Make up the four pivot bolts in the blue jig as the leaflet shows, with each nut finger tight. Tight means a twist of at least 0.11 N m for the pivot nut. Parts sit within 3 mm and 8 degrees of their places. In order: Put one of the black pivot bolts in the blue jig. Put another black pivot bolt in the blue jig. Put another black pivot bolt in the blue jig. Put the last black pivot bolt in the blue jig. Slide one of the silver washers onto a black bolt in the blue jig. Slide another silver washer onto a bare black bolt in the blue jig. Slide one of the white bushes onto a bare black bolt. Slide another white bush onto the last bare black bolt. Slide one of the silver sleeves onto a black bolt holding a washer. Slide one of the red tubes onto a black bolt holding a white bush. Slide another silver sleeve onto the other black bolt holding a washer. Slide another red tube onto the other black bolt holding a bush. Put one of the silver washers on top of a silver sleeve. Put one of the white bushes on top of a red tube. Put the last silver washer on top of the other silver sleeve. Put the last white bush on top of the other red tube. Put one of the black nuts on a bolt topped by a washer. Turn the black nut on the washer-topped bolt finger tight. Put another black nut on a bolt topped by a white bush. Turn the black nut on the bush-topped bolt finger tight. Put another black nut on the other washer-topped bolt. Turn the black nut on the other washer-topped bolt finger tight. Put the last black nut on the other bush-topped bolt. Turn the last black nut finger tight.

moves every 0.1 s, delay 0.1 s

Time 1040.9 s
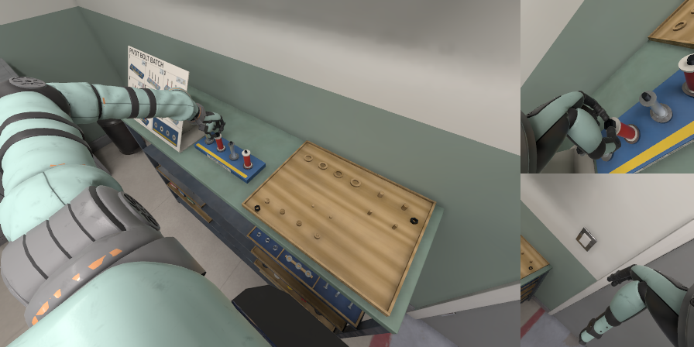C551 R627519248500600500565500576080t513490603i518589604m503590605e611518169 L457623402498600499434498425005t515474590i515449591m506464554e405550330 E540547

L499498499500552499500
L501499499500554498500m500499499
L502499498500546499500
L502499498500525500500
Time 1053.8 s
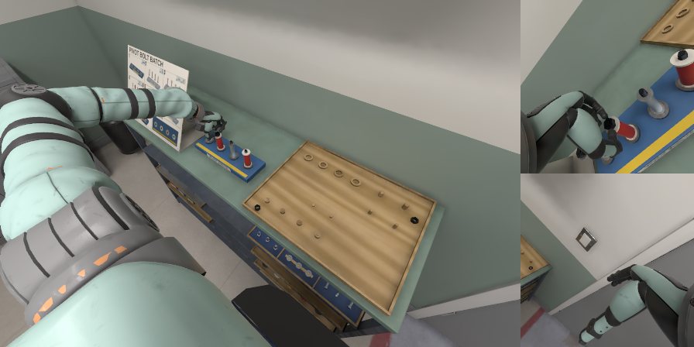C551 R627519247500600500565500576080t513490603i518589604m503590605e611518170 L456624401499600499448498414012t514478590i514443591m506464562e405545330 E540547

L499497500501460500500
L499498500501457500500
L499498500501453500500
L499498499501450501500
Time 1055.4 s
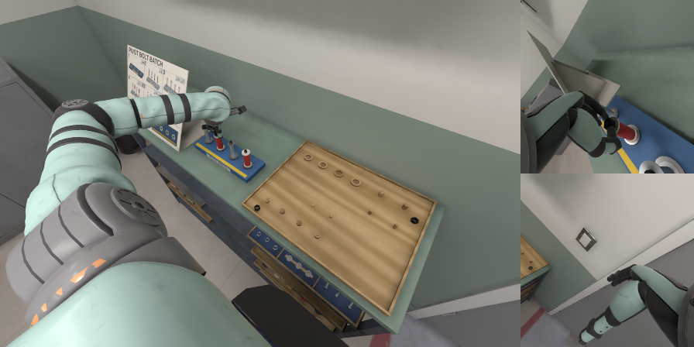C551 R627519247500600500565500576080t513490603i518589604m503590605e611518169 L456623401500600499560499420006t514475591i515447592m506464562e413559337 E540547

Lt500494497i501508496m500500498
Lt501487493i502512492m500500497
Lt502485493i503513492
L500498499500509500500t502484492i503515491m500500497
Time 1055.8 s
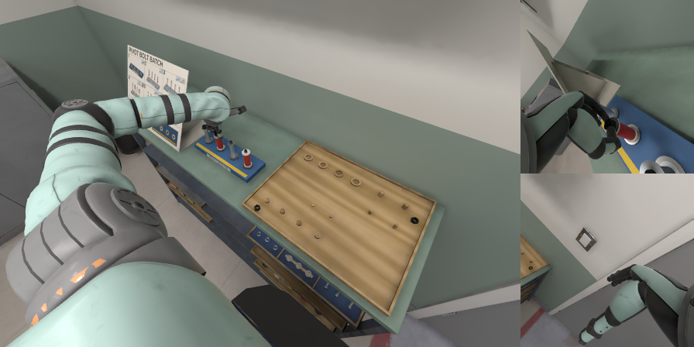C551 R627519247500600500565500576080t513490603i518589604m503590605e611518169 L456623401500600499560499420005t514474590i515449591m506464560e413559337 E540547

L500499499500528500500m500500497
L500499499500543500500
L500499499500548499500m500500497e484470487
L500499500500547499500
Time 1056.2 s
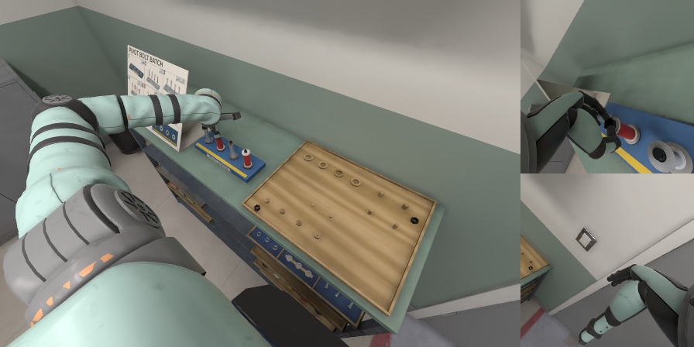C551 R627519247500600500565500576080t513490603i518589604m503590605e611518169 L456623401499600499517499401005t515474590i516449591m506464557e407550332 E540547

L500499499500544499500
L500499499500541499500m500500498
L500499500500538499500
Re500501500 L500499500500535499500e497515498
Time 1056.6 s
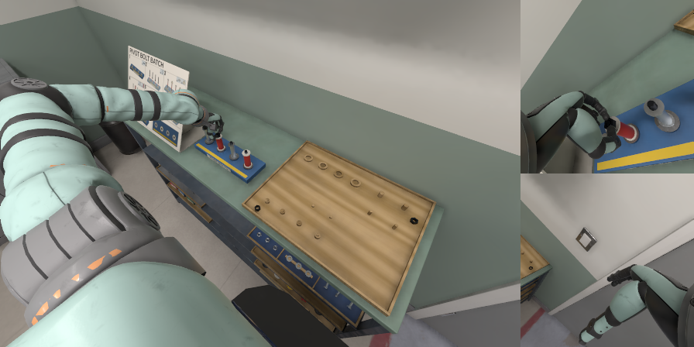C551 R627519248500600500565500576080t513490603i518589604m503590605e611518169 L457624402499600499453498412005t515474590i516449591m506464554e406545331 E540547

L500499500500536500500m500499499
L499499499500542500500
L500499499500543499500
L501499499500531498500
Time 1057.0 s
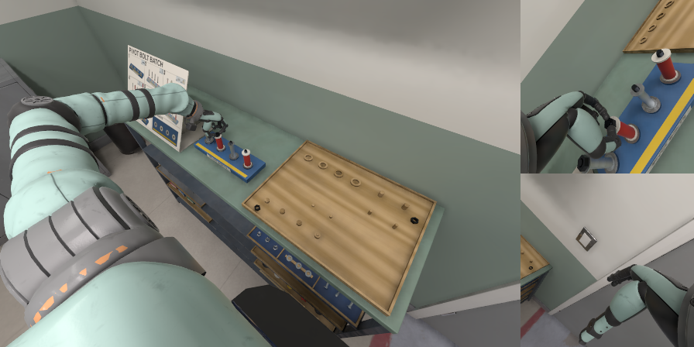C551 R627519247500600500565500576080t513490603i518589604m503590605e611518169 L457624402499600500412499453005t516474590i516449591m506463553e406560331 E540547

L501498498500519499500
L501498498500514501500
L500498498500514501500
L500498498500514500500
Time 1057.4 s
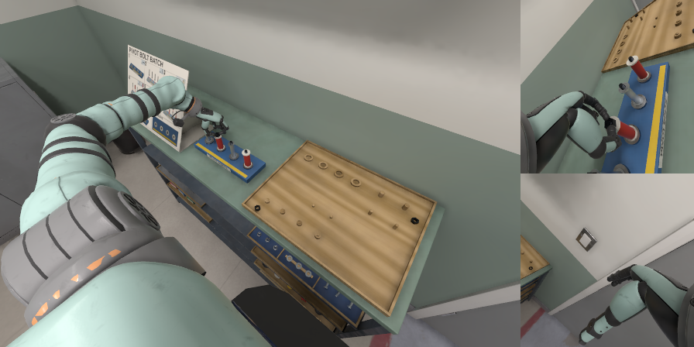C551 R627519247500600500565500576080t513490603i518589604m503590605e611518169 L457624401500600500402500482005t516474590i516449592m506463553e411565333 E540547

L500499498500513500500
L500499498500513500500
L500499498501512501500
L500499498500507501500
